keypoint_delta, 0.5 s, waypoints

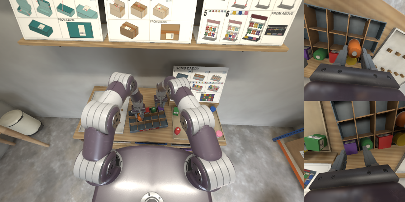R 64 818 517, -1 100 -1, -98 -2 -17, 50. L -96 830 434, -1 100 -3, -98 -1 -18, 42. Base. Camera 1755, 0 82 57, 100 0 0

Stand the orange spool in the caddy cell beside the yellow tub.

R500500500 L499522499513501504491500500 B500501500
